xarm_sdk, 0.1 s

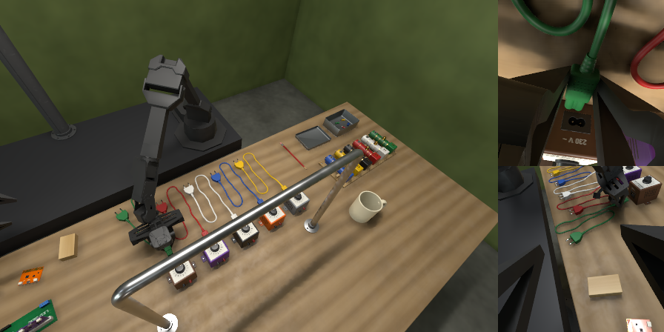R 246 -118 216, 20 88 -42, 98 -18 8, 66. L 434 158 15, 39 -1 -92, 4 100 0, 19. Camera 763 170 782, -47 40 -79, 56 82 8
right.set_servo_cartesian([246.0, -117.7, 216.0, 168.8, -64.3, 89.6])
right.set_gripper_position(850)
left.set_servo_cartesian([434.4, 158.1, 14.9, 179.8, 23.2, 177.6])
left.set_gripper_position(244)

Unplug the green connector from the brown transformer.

right.set_servo_cartesian([246.1, -117.5, 216.0, 169.0, -64.3, 89.4])
left.set_servo_cartesian([436.9, 161.5, 14.9, 179.8, 23.4, 178.0])
left.set_gripper_position(191)
